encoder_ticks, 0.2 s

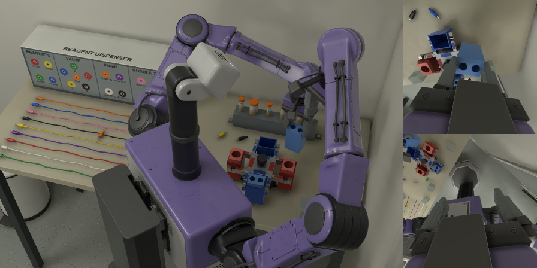R joints 165 30 66 87 32 -148 115, 333 -131 560, 0 0 -100, 0 -100 0, 94. L joints 126 34 57 100 -36 -89 105, 502 136 221, 1 0 -100, 41 -91 1, 50. Torso joints 749. Base. Camera -307 -727 1414, 33 60 -72, 87 -50 -2
3921,2393,2800,3034,2408,366,3360,94,3480,2430,2696,3184,1636,1031,3242,50,749,0,0,2048

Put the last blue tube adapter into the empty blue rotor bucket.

3922,2393,2800,3034,2408,366,3360,94,3555,2549,2624,3292,1619,1031,3362,39,749,0,0,2048
